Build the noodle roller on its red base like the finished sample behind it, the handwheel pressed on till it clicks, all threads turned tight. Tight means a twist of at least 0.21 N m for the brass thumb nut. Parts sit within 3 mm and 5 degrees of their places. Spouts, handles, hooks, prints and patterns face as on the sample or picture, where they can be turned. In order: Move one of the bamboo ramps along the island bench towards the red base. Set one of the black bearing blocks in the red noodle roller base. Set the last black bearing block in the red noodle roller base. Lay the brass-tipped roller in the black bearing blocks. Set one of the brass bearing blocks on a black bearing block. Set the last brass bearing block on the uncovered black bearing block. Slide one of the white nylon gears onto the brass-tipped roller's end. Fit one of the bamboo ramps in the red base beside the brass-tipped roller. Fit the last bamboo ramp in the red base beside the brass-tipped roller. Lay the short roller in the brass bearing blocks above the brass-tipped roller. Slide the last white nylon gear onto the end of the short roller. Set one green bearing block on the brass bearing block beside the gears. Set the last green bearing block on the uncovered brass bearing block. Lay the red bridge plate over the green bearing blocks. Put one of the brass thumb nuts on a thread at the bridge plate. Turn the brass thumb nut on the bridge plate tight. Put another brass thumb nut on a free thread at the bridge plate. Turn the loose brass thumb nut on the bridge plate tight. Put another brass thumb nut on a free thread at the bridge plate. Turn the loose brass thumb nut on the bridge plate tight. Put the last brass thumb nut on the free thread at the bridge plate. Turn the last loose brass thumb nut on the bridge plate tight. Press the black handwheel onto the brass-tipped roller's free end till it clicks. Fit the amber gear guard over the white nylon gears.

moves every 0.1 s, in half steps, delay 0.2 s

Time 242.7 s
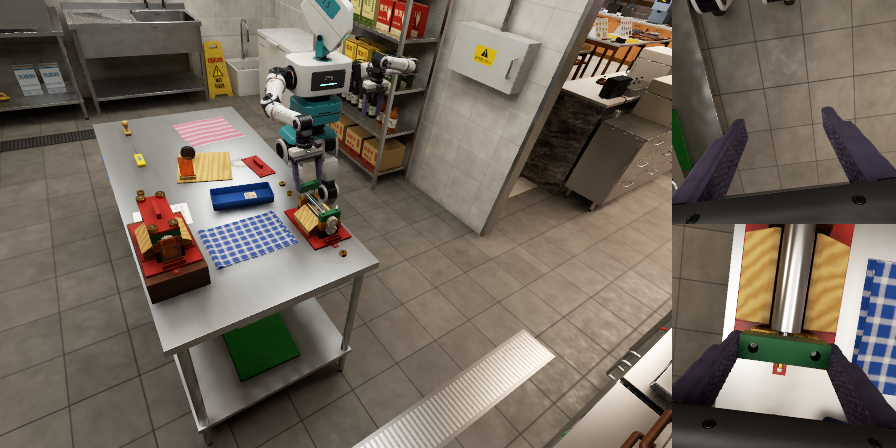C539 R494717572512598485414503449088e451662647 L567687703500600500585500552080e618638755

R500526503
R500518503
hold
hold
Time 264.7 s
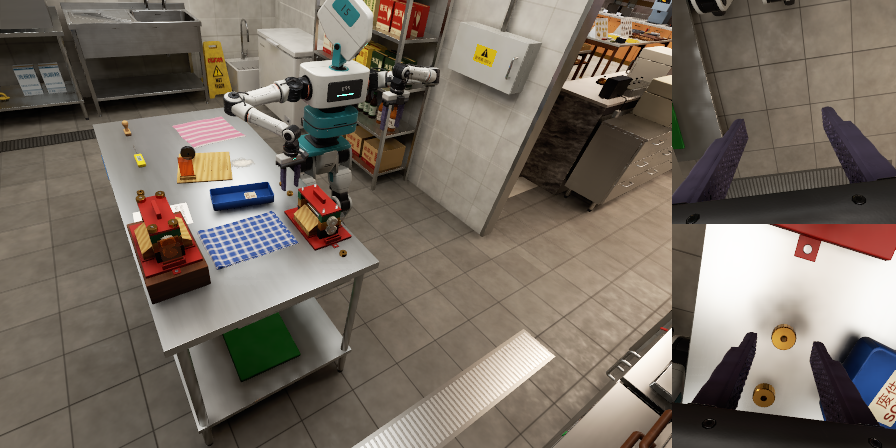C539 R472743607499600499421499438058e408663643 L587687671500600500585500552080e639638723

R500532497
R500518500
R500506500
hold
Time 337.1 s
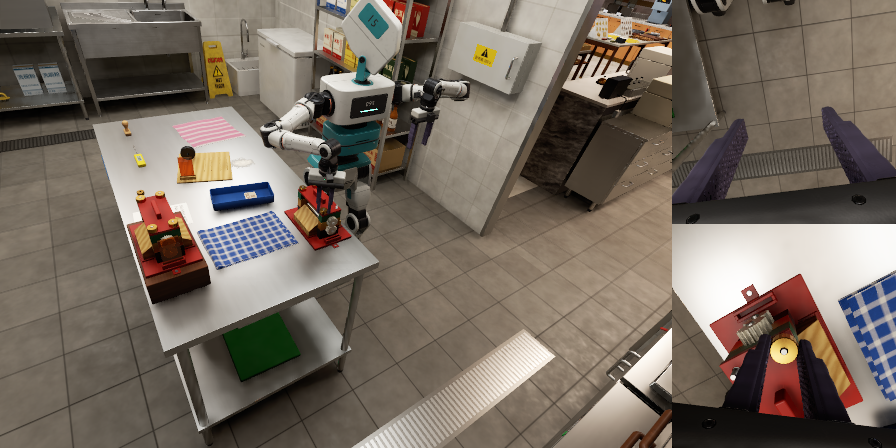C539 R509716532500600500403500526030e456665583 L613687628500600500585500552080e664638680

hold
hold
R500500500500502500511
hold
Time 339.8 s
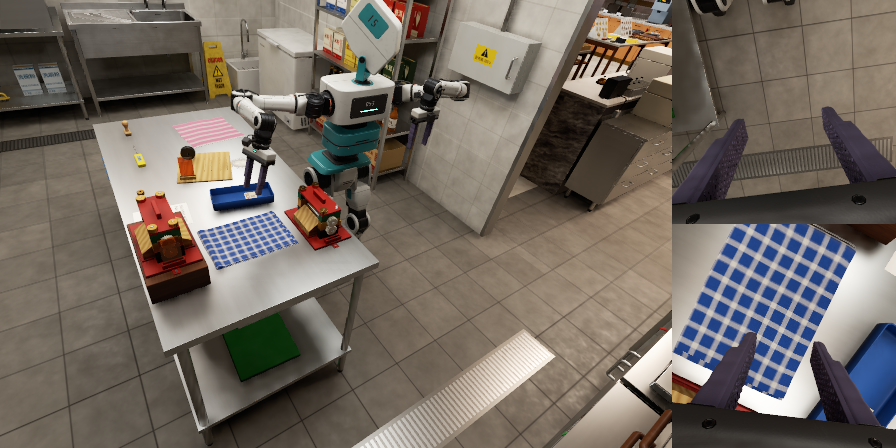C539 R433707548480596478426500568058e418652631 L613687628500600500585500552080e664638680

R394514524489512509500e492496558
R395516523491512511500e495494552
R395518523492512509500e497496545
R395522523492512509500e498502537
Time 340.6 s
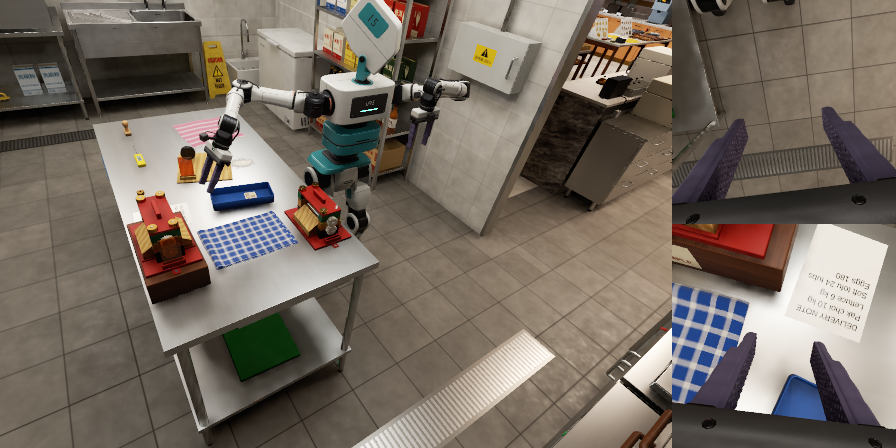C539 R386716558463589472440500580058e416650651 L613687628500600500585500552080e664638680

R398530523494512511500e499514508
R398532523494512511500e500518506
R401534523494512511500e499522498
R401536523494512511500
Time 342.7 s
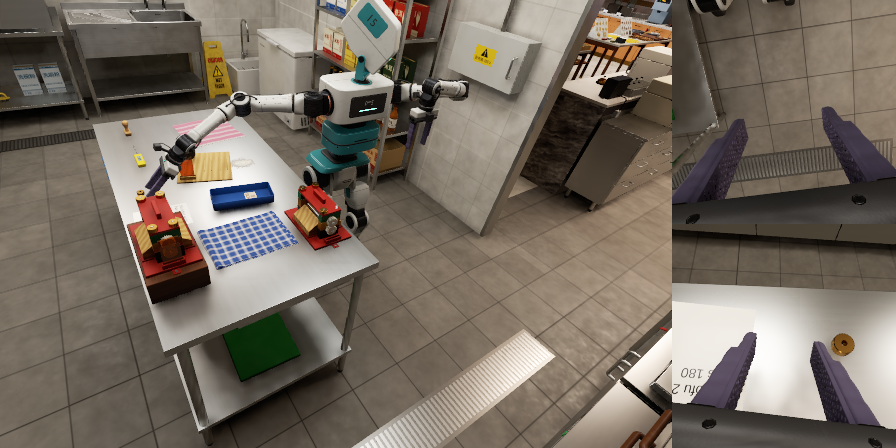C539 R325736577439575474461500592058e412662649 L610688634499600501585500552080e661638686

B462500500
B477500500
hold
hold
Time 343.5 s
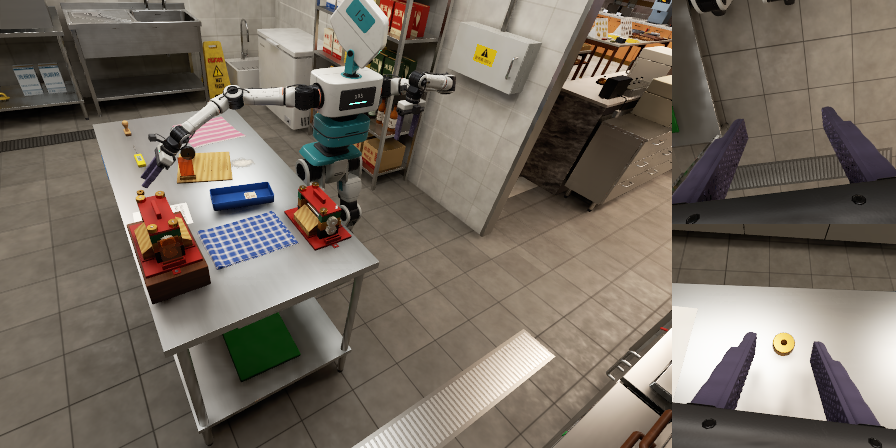C539 R316736591439575474461500592058e404663663 L601687648500600500585500552080e652638700

hold
R496516498
R492534497
R485544492
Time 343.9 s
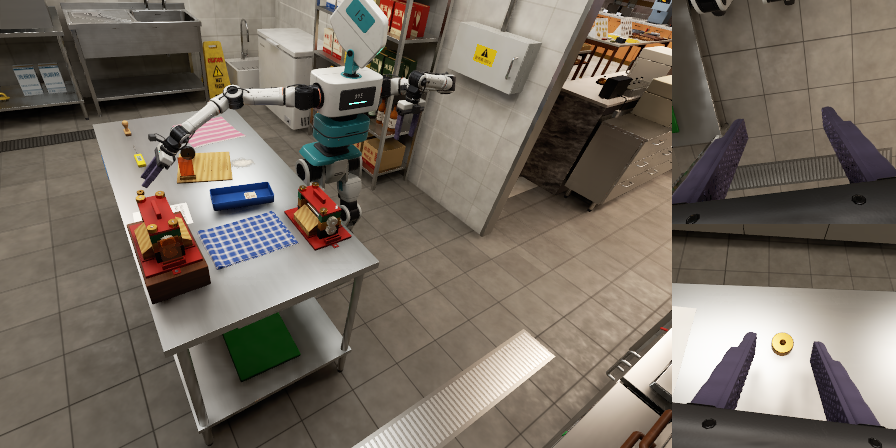C539 R316737591439575474461500592058e404663663 L601687648500600500585500552080e652638700

R478542490
R478532490
R483520493
R492510497
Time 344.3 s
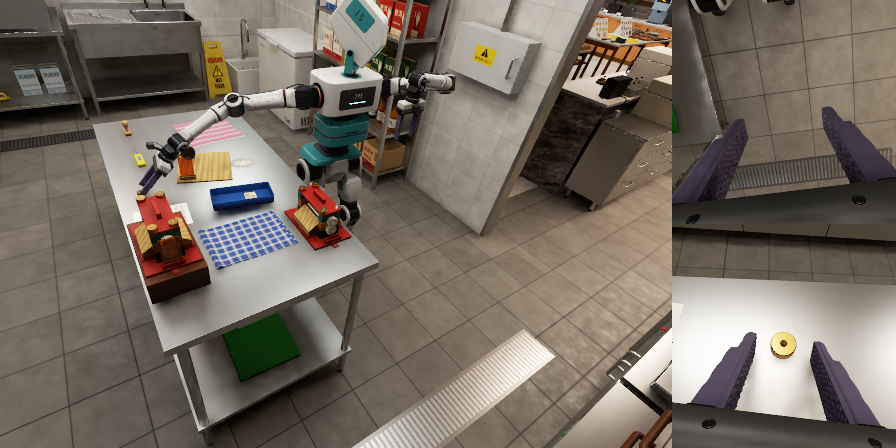C539 R312747589440575474461500592058e406671653 L601687648500600500585500552080e652638700

hold
hold
R500500500500500500460
R500500500500500500460
R500500500500500500460
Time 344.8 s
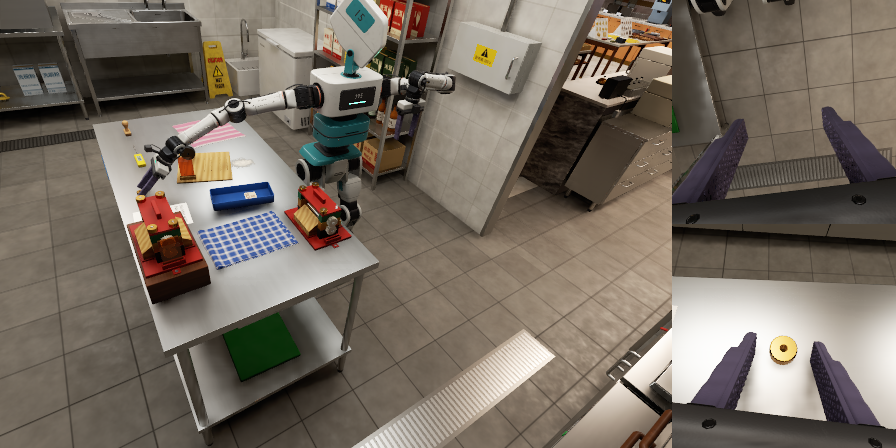C539 R311748589439575474461500592058e407673651 L601687648500600500585500552080e652638700

hold
R500500500500500500460
R500500500500500500490
R500500500500500500490
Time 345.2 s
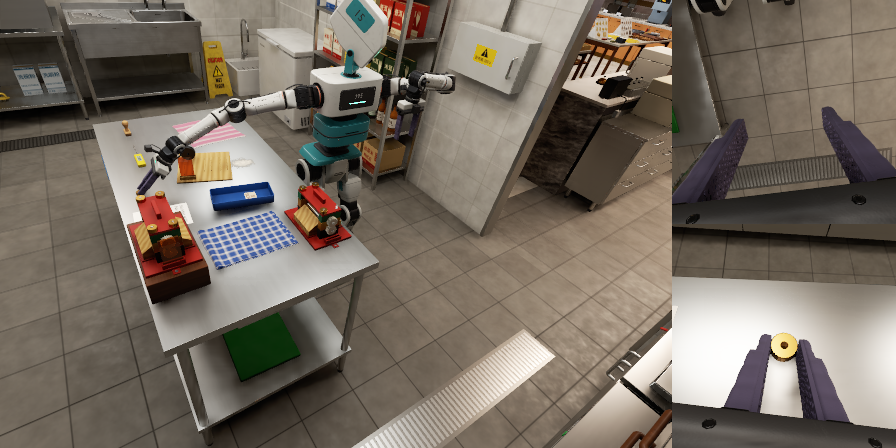C539 R311748589440575474461500592027e407673651 L601687648500600500585500552080e652638700

R500500500500500500490
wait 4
R509476498500498500500e490484522
R519452494500492500500
R545440487500482500500
R571438478500472500500
R583436473500468500500
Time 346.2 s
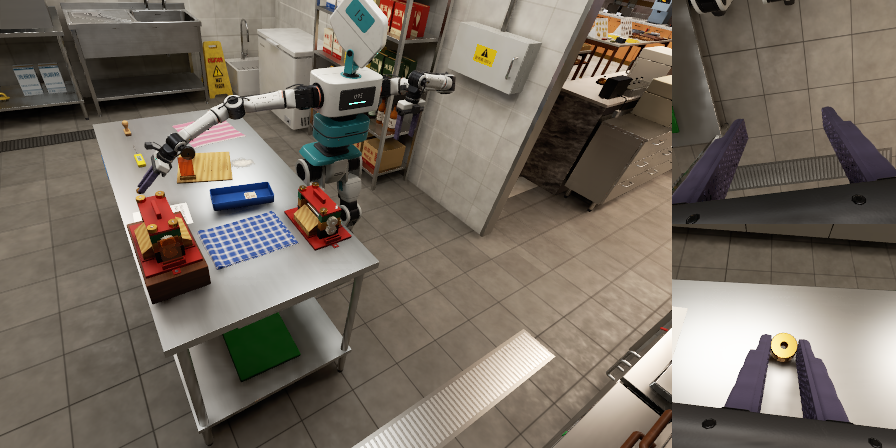C539 R314741588441575471457500590027e405666659 L601687648500600500585500552080e652638700

R588436473500464500500e497470572
R592440472499462498500
R594444471499464498500
R597450471500462500500
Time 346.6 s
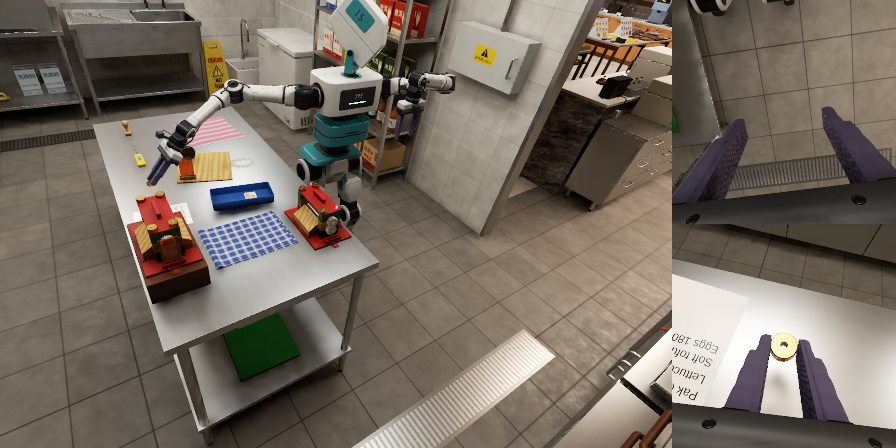C539 R332727582449575458436499576027e404657675 L601687648500600500585500552080e652638700

R600452471500460500500
R601456472500462497500e505494530
R602460471500460497500e504500523
R604464470499460498500e504500520
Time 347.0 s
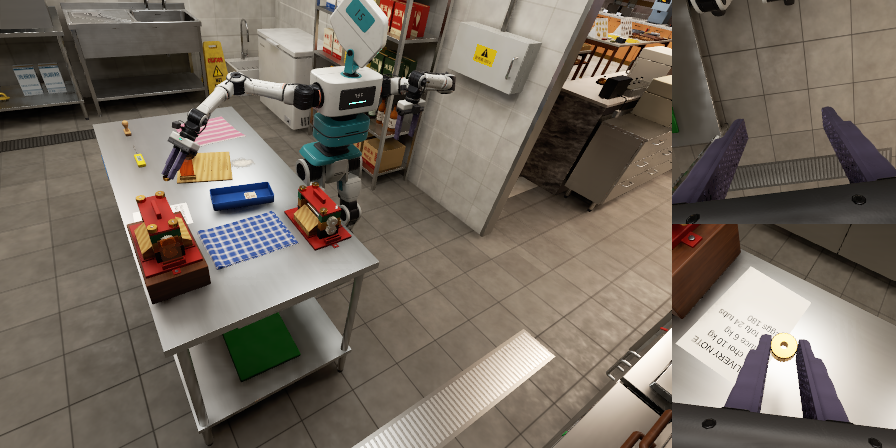C539 R354715576463575445417499555027e405653683 L601687648500600500585500552080e652638700

R607466470499460498500e502502511
R608470471500458497500e500508503
R609474473500456497500e499506496
R611480472500458500500e498508491
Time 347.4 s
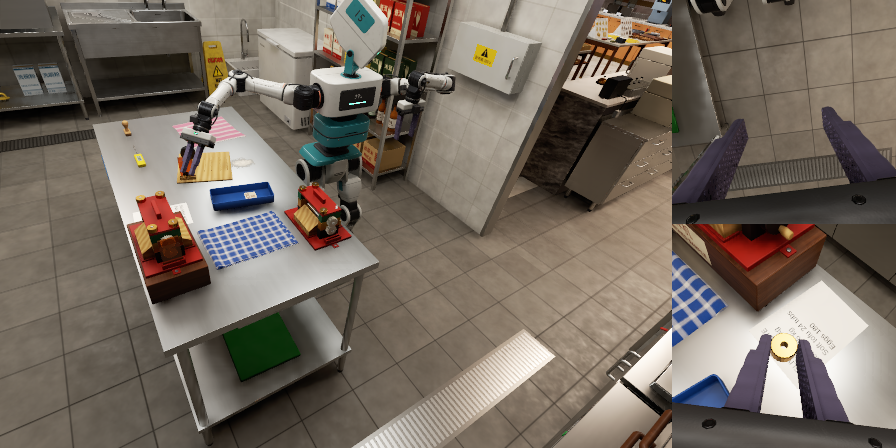C539 R374708571478575438405499532027e405652686 L601687648500600500585500552080e652638700

R611484472500458500500e495514483
R612488473500456500500
R611492474500456497500
R611494474500458497500
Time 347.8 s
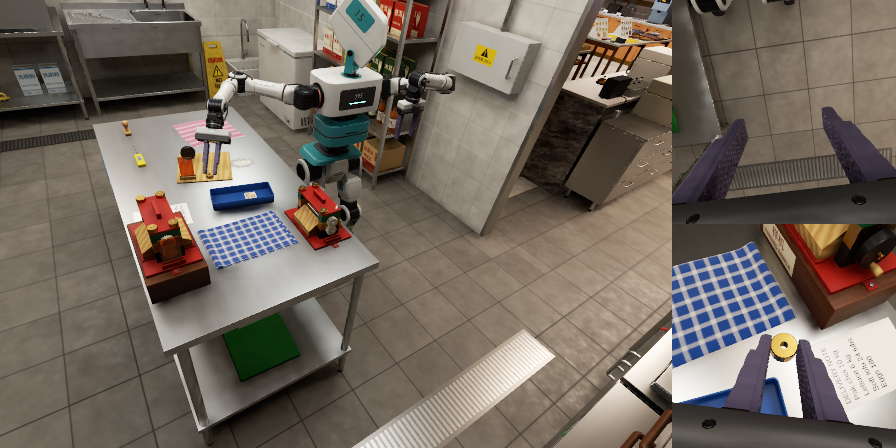C539 R401703564502575434400499495027e405655682 L601687648500600500585500552080e652638700

R612498476500458500500e496512456
R612500476500458500500e496514450
R611500477500458500500e498512443
R609498476500458500500e500508439
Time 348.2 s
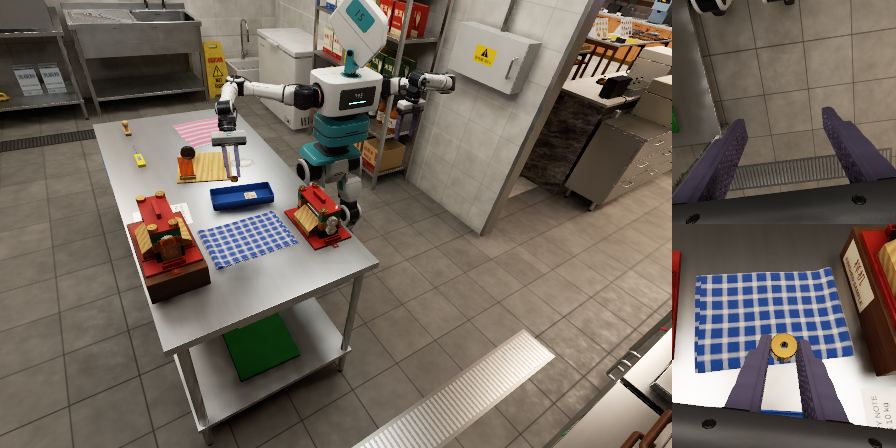C539 R426702559524576439407499463027e404657673 L601688648500600500585500552080e652639700

R609502479500458500500e504508432
R611500477499458498500e507506427
R609500479499456498500e513504422
R608500480500458500500e519502416
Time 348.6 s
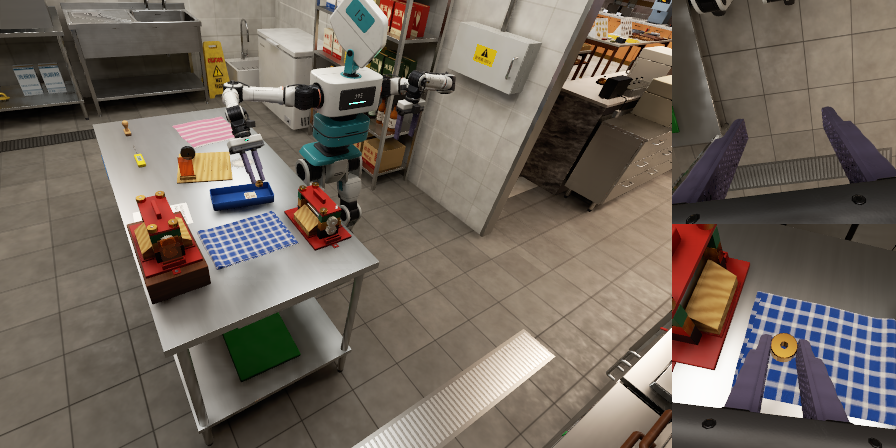C539 R451702554542576450424499435027e405659658 L601687648500600500585500552080e652638700

R609500481500458500500
R609498481500458500500
R608500480500458500500
R606500481500458500500
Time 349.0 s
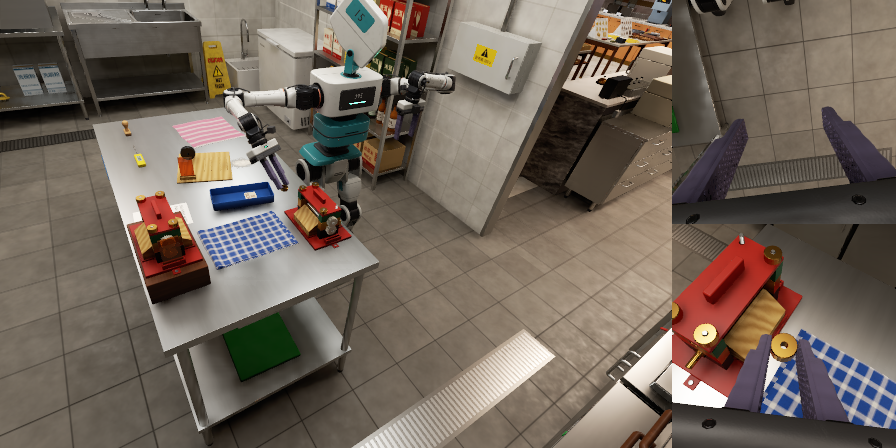C539 R475702549556576467449499414027e410659638 L601687648500600500585500552080e652638700

R605500480499458498500
R605500480499458498500
R602502482500460500500
R579512487500470500500
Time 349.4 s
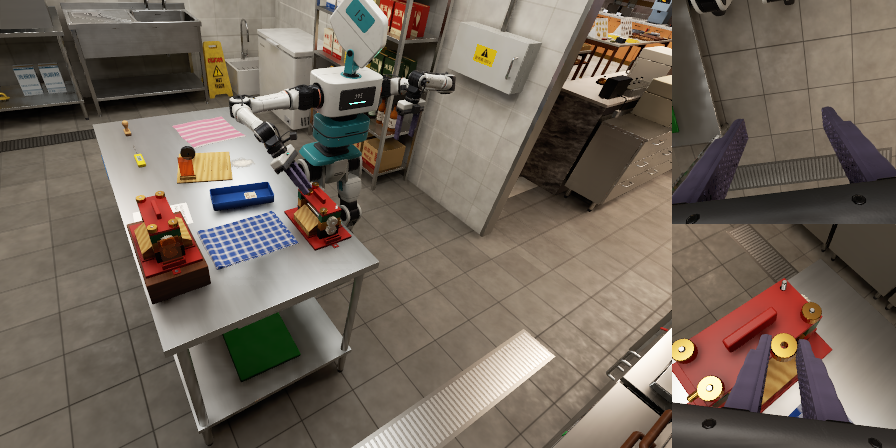C539 R499702545564576487480500402027e424658618 L601687648500600500585500552080e652638700

R550524490500480500500
R523518496
R507506499497498500500
hold
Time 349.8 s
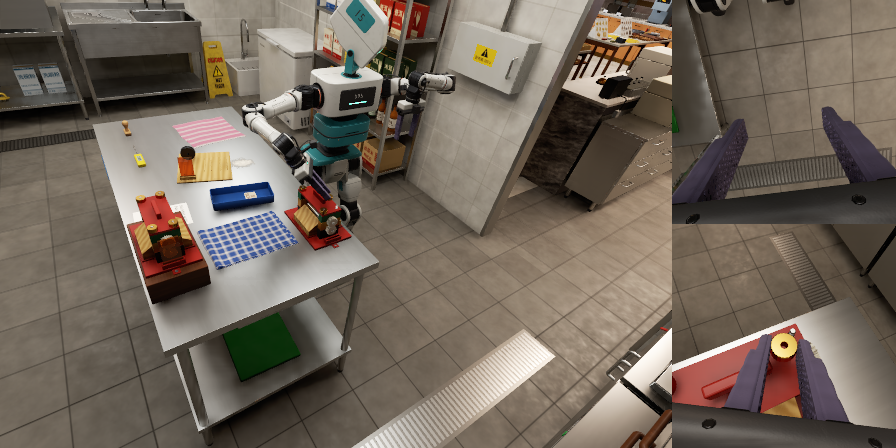C539 R514706542565576501501500400027e435659608 L601687648500600500585500552080e652638700

R497500500500500500500
hold
R500500500
hold
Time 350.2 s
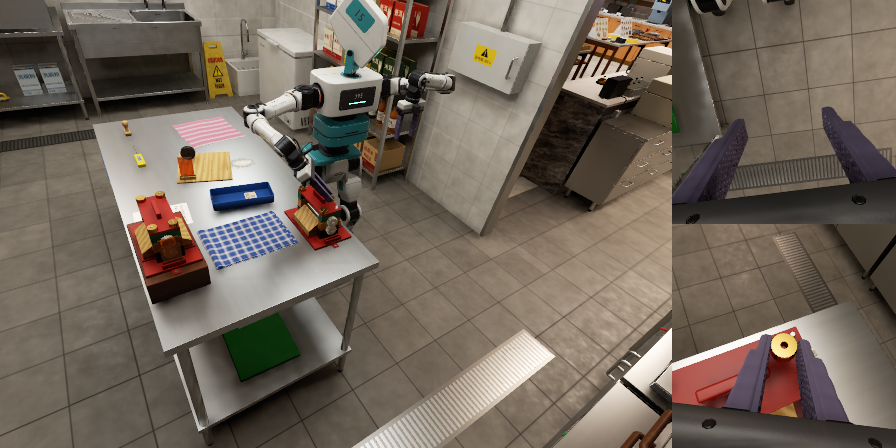C539 R514706542565576501502499400027e435659608 L601687648500600500585500552080e652638700

hold
R500498500
hold
R500498500
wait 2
R509502495499500508500
R517504493499500517500e528484481 Le501500502
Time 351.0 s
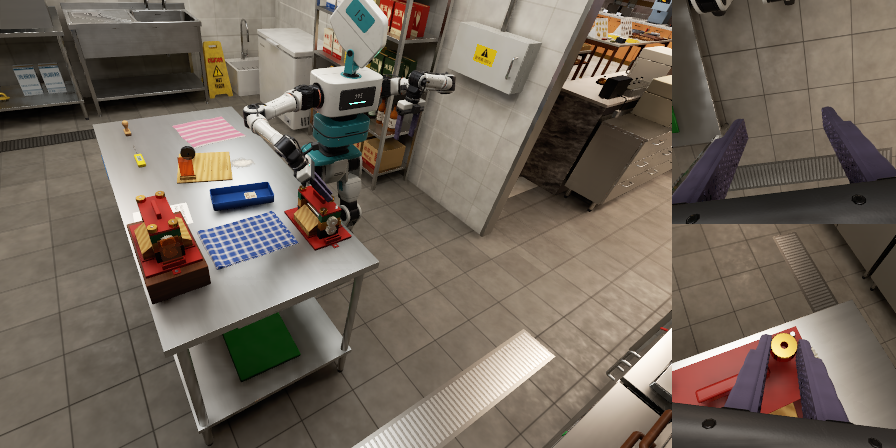C539 R514706542565576501502500400027e435659608 L601687648500600500585500552080e652638700

R527508492500500524500
R529510491501500528500
R525514492500502524500
R516514494499502514500
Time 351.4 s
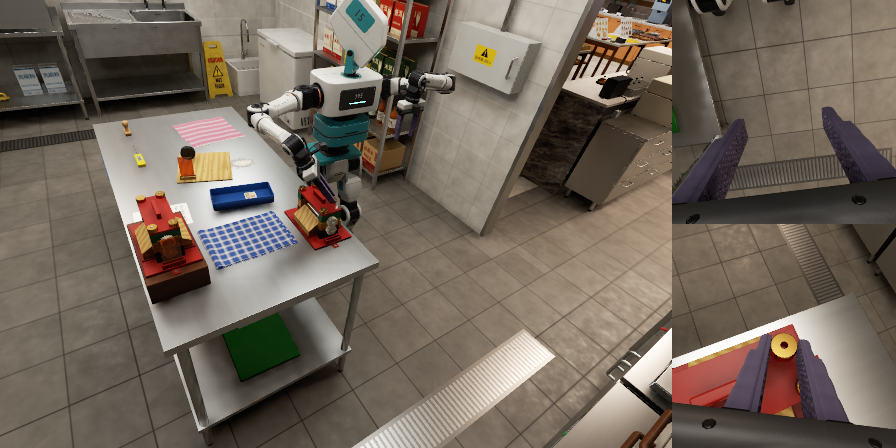C539 R518707541556583501502499400027e440657604 L601687648500600500585500552080e652638700

R506508498500500506500
hold
hold
R499504498
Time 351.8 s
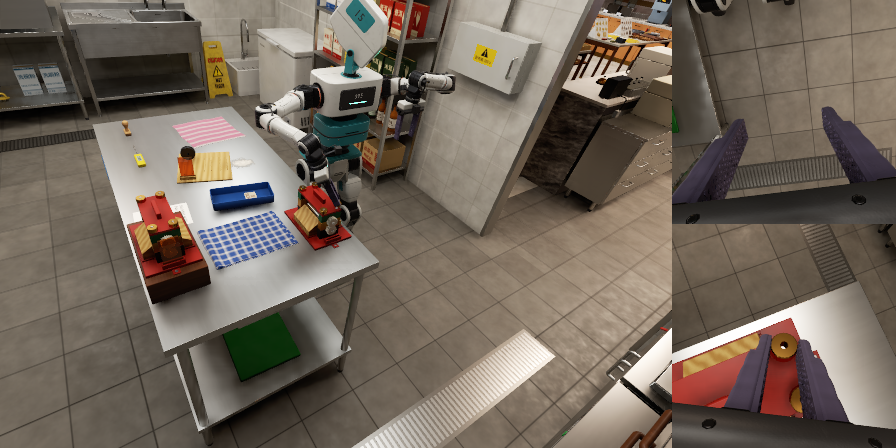C539 R522709540546589500501500400027e448655600 L601687648500600500585500552080e652638700

R497508500
R497512500500500503500
R497512500
R497512500
R497516500
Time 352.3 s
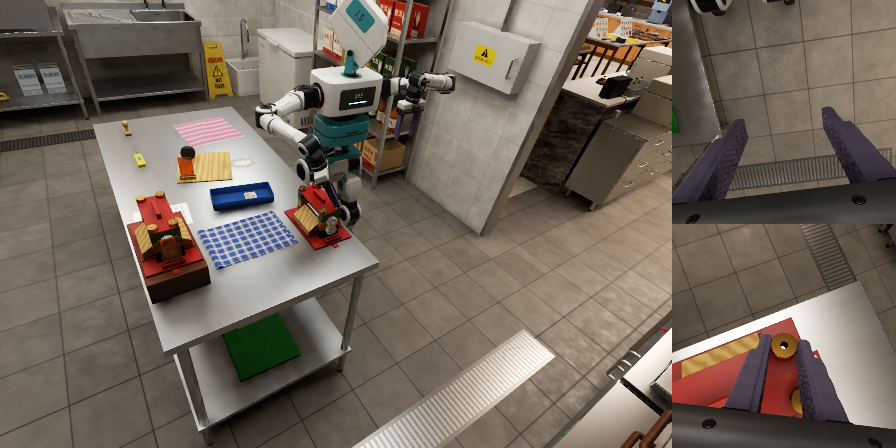C539 R522710540545589501502500400027e448656600 L601687648500600500585500552080e652638700

R497520500
R499502498500500500500
R499502498501500502500
hold
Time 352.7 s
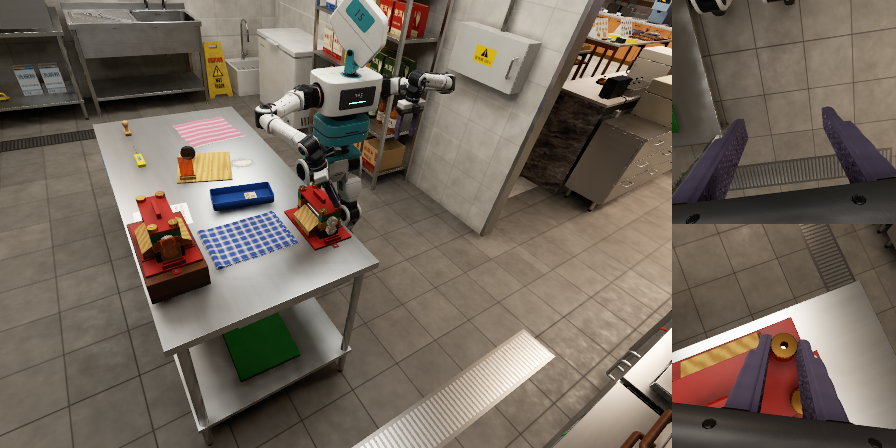C539 R522710540546589500501499400027e447656600 L601687649500600500585500552080e652638700

hold
hold
hold
R503490503500500503500
R509482508500500506500
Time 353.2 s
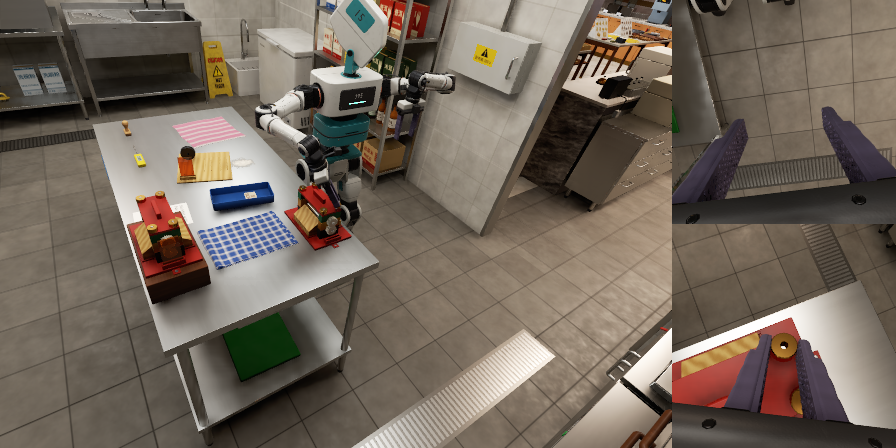C539 R522710540546589501501500400027e447656600 L601687648500600500585500552080e652638700

R523476514
R534472521
R535470522
hold
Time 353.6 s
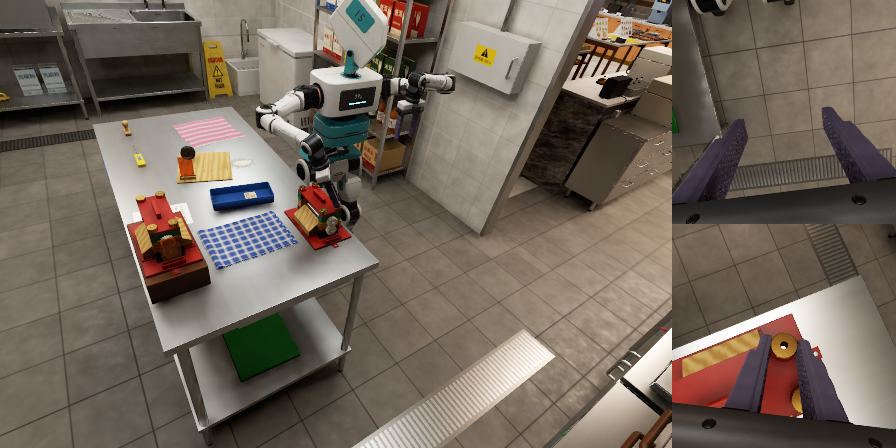C539 R522710540541591499500499400027e448655600 L601687647500600501585500552080e652638700

R535472522 L505500506
hold
R535472522
R531470520505494485500 L502500506
